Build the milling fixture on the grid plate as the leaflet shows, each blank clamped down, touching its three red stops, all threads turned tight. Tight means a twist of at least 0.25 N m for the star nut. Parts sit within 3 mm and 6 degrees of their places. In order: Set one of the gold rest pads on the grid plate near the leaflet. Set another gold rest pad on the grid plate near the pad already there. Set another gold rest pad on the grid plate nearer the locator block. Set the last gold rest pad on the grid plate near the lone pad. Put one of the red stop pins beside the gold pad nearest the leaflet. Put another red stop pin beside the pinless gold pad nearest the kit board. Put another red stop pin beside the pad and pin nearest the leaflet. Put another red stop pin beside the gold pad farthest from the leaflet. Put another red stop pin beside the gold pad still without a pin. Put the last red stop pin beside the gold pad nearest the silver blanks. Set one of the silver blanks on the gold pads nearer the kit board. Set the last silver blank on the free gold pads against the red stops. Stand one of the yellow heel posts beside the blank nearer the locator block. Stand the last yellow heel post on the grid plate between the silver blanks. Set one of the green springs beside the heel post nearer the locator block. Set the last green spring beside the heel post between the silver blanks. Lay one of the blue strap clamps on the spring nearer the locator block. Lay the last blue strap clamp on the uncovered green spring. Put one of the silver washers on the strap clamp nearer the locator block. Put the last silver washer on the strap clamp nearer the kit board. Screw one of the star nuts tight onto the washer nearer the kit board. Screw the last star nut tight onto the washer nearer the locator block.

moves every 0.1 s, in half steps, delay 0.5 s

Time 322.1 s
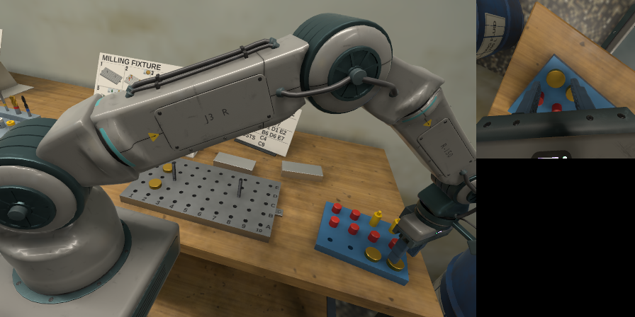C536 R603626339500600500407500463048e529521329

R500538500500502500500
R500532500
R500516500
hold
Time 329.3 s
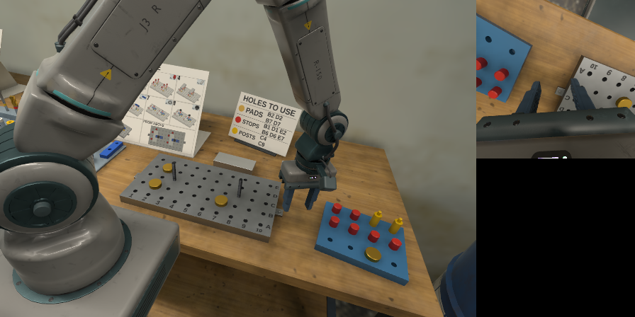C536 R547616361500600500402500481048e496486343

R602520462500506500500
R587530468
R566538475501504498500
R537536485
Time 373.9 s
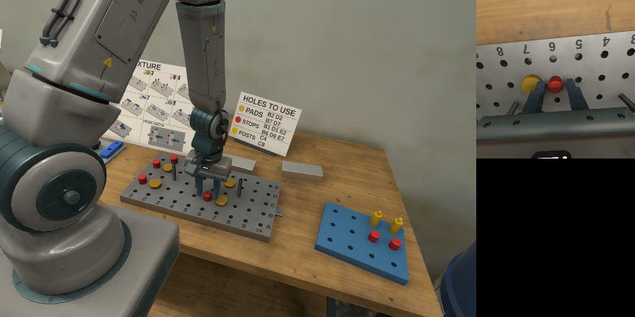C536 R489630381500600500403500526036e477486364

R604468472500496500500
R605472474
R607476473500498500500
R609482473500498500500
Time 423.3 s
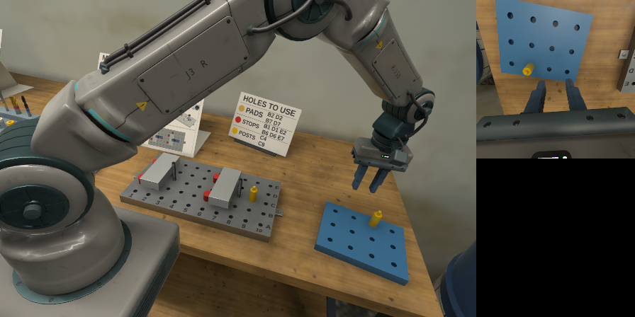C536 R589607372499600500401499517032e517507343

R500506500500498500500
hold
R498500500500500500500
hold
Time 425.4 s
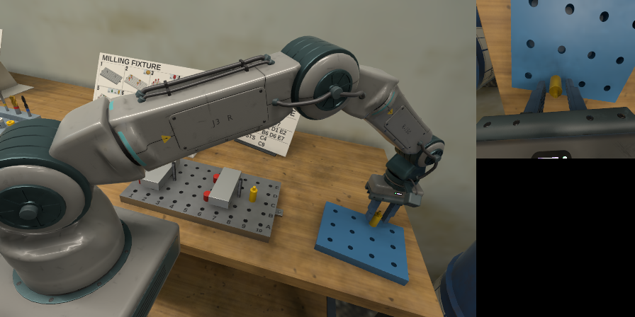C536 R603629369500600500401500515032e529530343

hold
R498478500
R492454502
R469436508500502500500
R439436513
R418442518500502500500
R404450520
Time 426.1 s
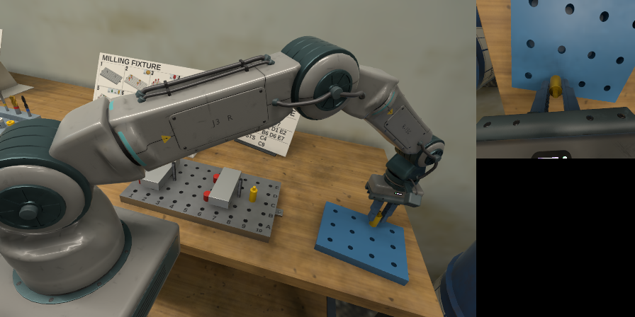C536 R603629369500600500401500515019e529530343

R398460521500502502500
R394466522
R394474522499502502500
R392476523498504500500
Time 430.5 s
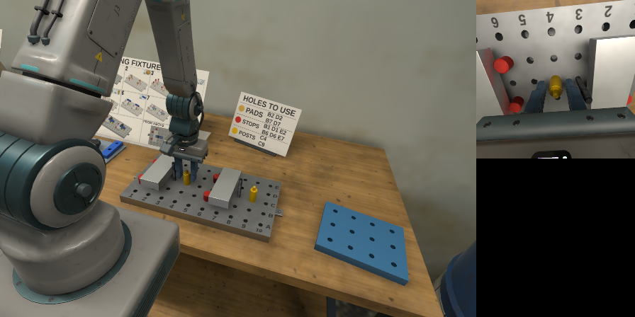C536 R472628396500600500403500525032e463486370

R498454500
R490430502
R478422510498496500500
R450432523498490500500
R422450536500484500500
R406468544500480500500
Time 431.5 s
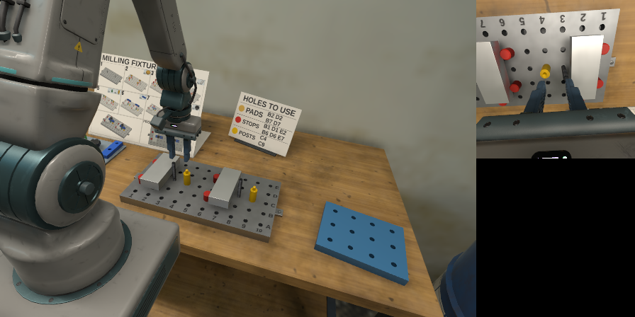C536 R465612399500600500402500521032e456476359

R399496548500480502500
R401498547500478500500
R400500545500478500500
R400504545500480502500
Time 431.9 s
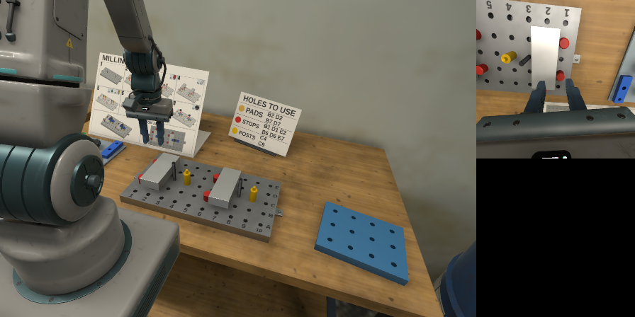C536 R445607408501600500400501506032e446475358

R402506545500480502500
R402508545500480500500
R400508545500480500500
R401510547500480500500
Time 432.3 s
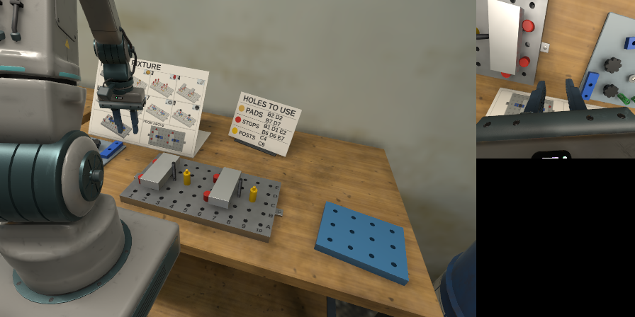C536 R424606418501600500400501491032e438478364

R402514547500480502500
R402518545500480502500
R404520545500480502500
R404526545502480500500
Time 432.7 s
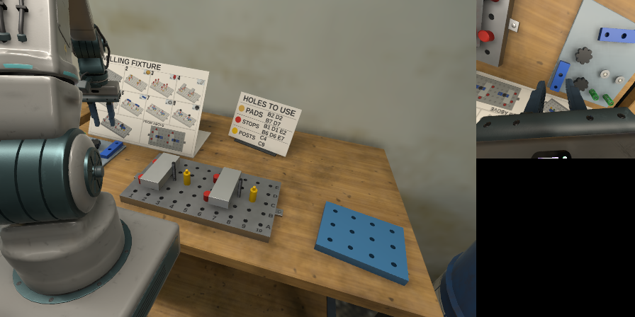C536 R404608428500600500403500477032e429484371

R408532544502480500500
R422538536500484500500
R441540529500488502500
R469538516
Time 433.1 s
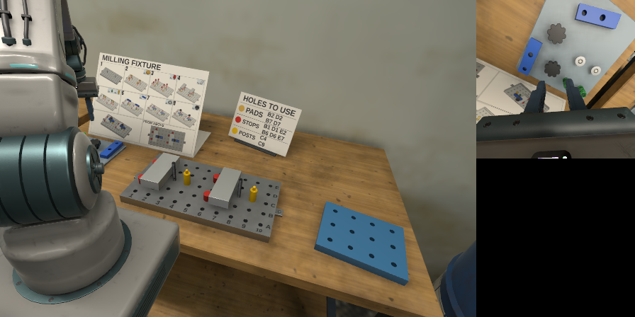C536 R383611437500600499407500463032e420494379

R489532507
R500518500
hold
hold
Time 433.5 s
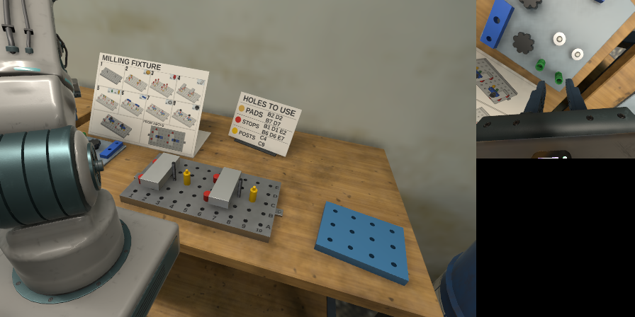C536 R365618445501600499413500451032e409508386

hold
R505518503500498500500
R509536502
R509542502
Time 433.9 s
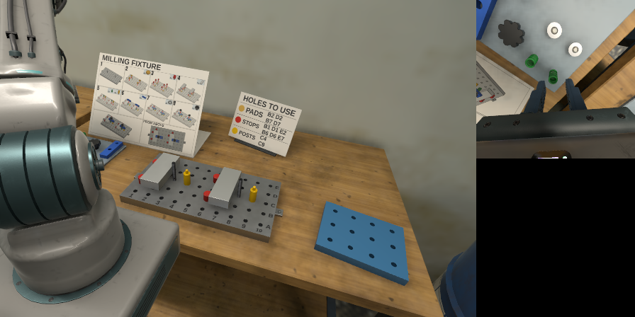C536 R363623447500600500413500450032e406514389

R504534501
R500518500
R500508498
R500500500
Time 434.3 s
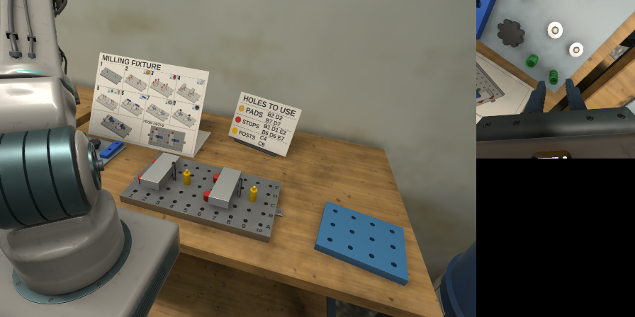C536 R363625447500600500414500449032e406514389

hold
R500498500500500500476
hold
hold
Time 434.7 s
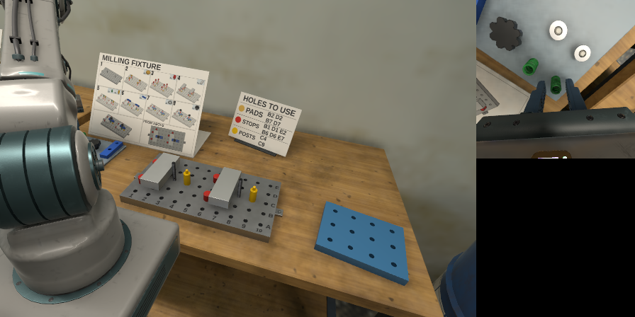C536 R364631447500600500414500449032e406518391

hold
hold
hold
R502478500
R508454498
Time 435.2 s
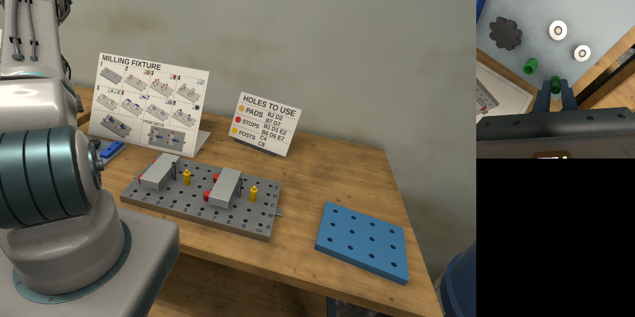C536 R364631447500600500414500449016e406518391

R532434486500496500500
R558432475500492500500
R579436468500488500500
R590448463500486498500
R595458460500484498500
R597464459500484500500
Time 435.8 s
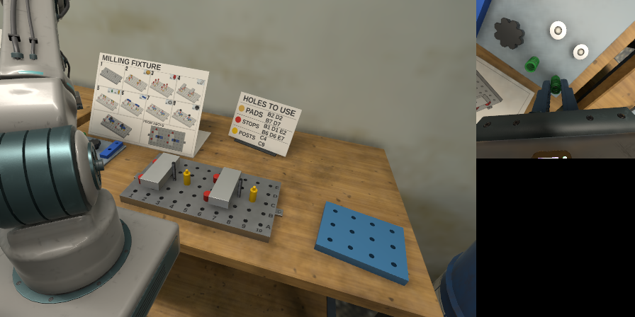C536 R364627447500600500414500449016e407515390

R599468459500486500500
R601472458498486499500
R600474456498484499500
R601476458500484500500
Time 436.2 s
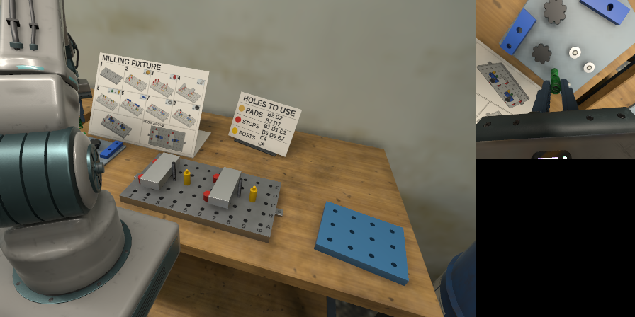C536 R379614441500600500418500443016e417500384

R603478458500484500500
R603480458500486498500
R603482458500486498500
R602484456500484500500
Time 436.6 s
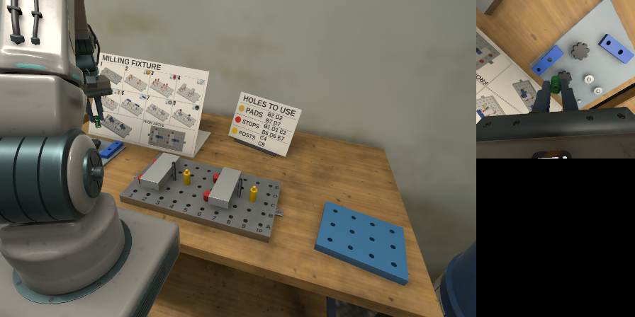C536 R399607432500600500425500434016e430488376

R602486456500484500500
R603486458500484498500
R603488458498484499500
R605490457498484499500
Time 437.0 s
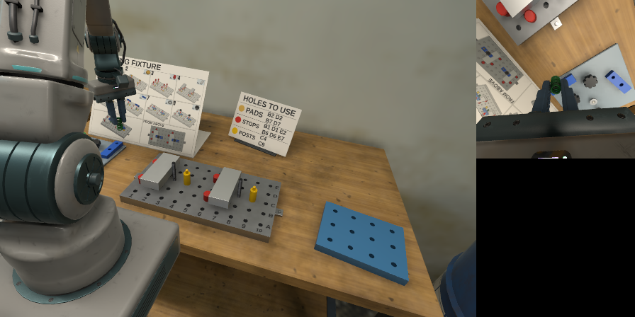C536 R420603424500600500433500426016e442480367

R604492455500486500500
R602492456500486500500
R602494456500484498500
R605496457500484498500
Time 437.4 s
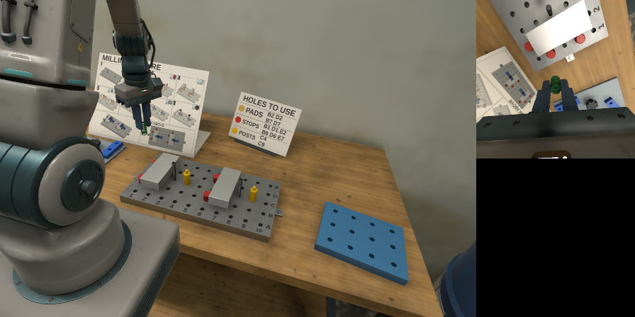C536 R442600415500600501442500419016e452475357

R605498457500484498500
R605500457500484500500
R605504457500484500500
R605508457500486498500
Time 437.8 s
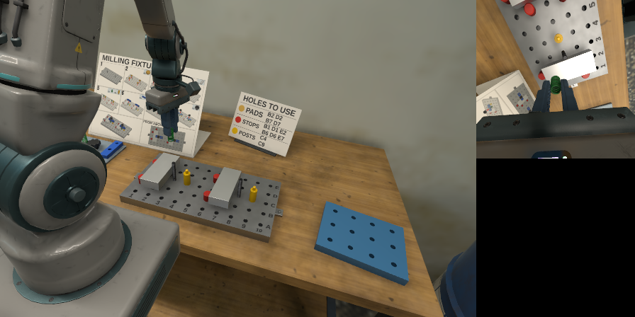C536 R463598406499600500451500413016e459472348

R602514456500486498500
R595522460500486498500
R573532470500488500500
R547538480500492500500
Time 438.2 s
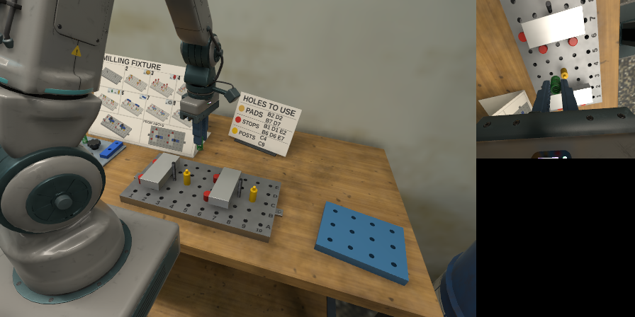C536 R484597397500600500461500408016e466471343

R522536490
R507530496
R500518500
hold
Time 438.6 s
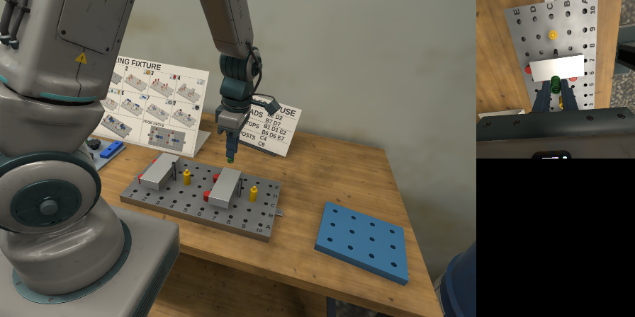C536 R505600388500600500471500404016e476474340

R498500500
hold
R500502500
R498508500
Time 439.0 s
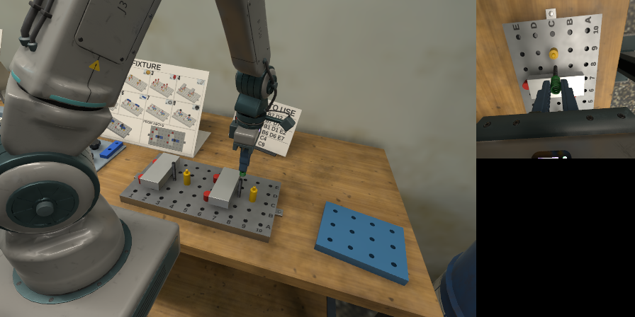C536 R511607386500600500475500403016e483478342

R496516501
R498518500
R500516500
R500510500
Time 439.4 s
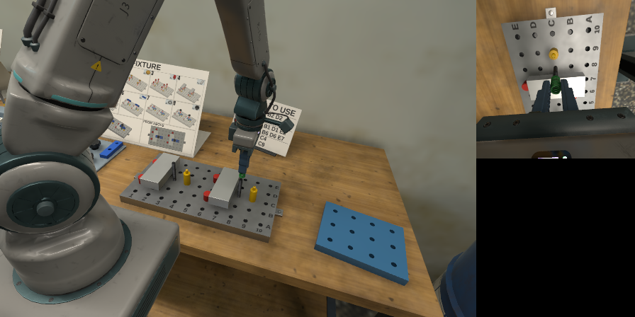C536 R511608386500600500475500403016e483478342

hold
hold
hold
R500520500
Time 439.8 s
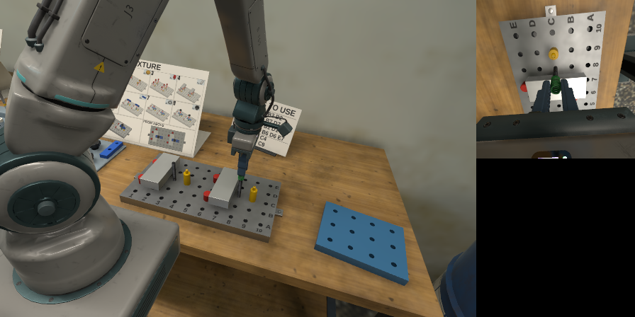C536 R511611386500600500475500403016e485479344

R500542500
R500558500
R500560500
R500548500
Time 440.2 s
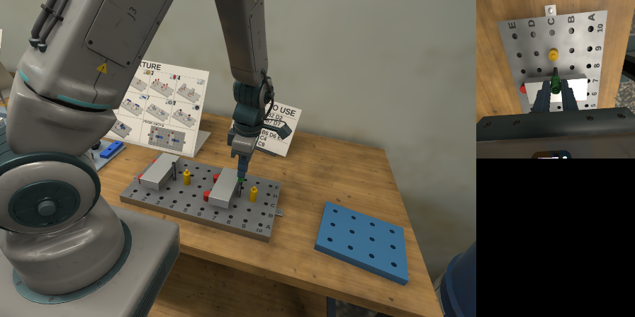C536 R511612386500600500475500403016e485480345

R500534500
R500518500
hold
hold
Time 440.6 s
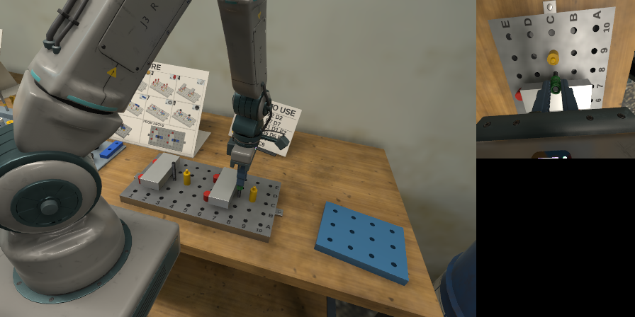C536 R511621386500600500475500403016e489484349

R500500500500500500516
hold
hold
hold
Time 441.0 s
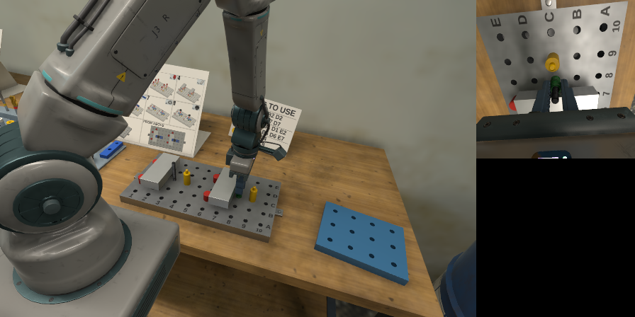C536 R511627386500600500475500403016e492488354

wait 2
R496476501
R487456505
R457448519
R425454531e435466506
R405464542
